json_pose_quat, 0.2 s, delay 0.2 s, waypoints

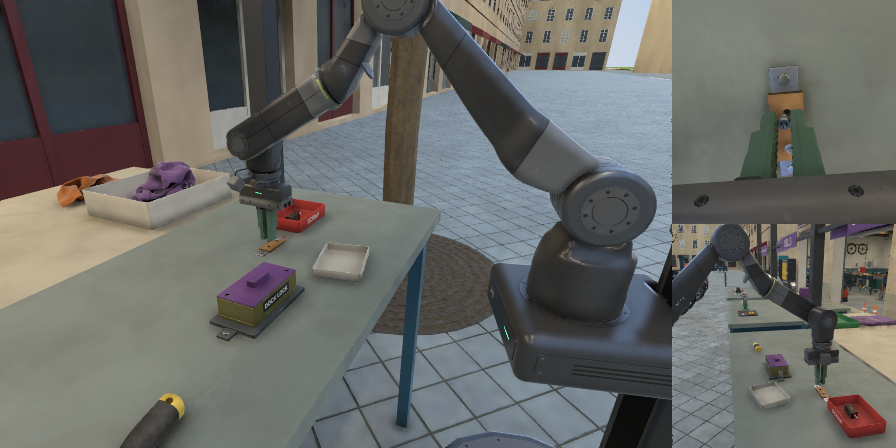R 659 -144 39, 0 0 -100, 96 -27 0, 10. Base. Camera 364 643 404, 16 -91 -38, -99 -17 0
{"arm": {"position": [0.659, -0.144, 0.039], "rotation": [0.002, 0.796, 0.606, 0.000], "gripper": 0.010}, "base": [0.000, 0.000, 0.000]}

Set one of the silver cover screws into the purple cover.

{"arm": {"position": [0.607, -0.048, 0.091], "rotation": [0.000, 0.795, 0.607, 0.002], "gripper": 0.000}, "base": [0.000, 0.000, -0.001]}
